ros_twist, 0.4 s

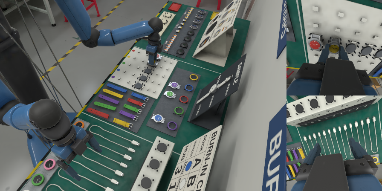R 527 -227 191, 39 0 -92, -2 -100 0, 94. L 415 464 33, 0 0 -100, 7 -100 0, 33. Camera 796 -383 858, -29 56 -78, 88 48 2

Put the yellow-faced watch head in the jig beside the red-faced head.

right_twist: {linear: {x: 0.000, y: 0.000, z: 0.000}, angular: {x: 0.00, y: 0.00, z: 0.00}}
right_gripper: {position: 0.094}
left_twist: {linear: {x: -0.001, y: -0.001, z: -0.010}, angular: {x: 0.00, y: 0.00, z: 0.00}}
left_gripper: {position: 0.048}
